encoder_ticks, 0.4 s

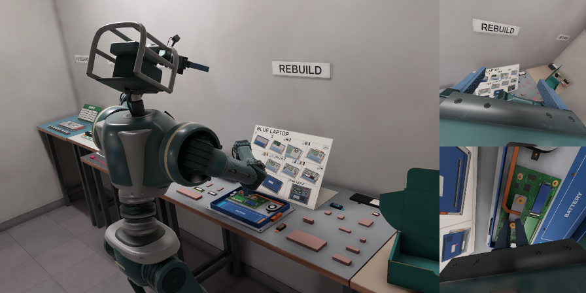R joints 55 -4 -65 58 -134 91 115, 498 40 36, 0 -1 -100, -88 -47 1, 11. L joints 91 50 -34 123 -98 82 43, 425 134 583, 74 -56 -37, -57 -82 11, 110. Torso joints 449. Base. Camera -556 -1039 811, 61 71 -34, 73 -68 -11
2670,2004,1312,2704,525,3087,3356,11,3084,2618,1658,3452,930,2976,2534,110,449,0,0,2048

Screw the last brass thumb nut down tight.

2670,2004,1312,2705,524,3087,3362,26,3084,2618,1658,3452,930,2976,2534,110,449,0,0,2048
